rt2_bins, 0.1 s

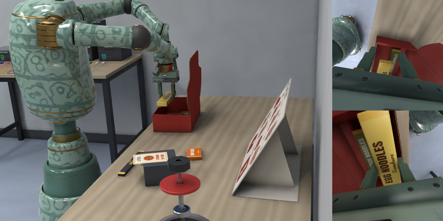R 461 32 122, -1 0 -100, -96 29 1, 45. L 483 182 189, 12 -3 -99, 96 -25 12, 54. Base. Camera 412 -1878 686, 2 95 -31, 100 -4 -7

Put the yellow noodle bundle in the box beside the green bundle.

0 128 129 128 128 128 129 156 128 128 128 128 128 128 130 128 128 128
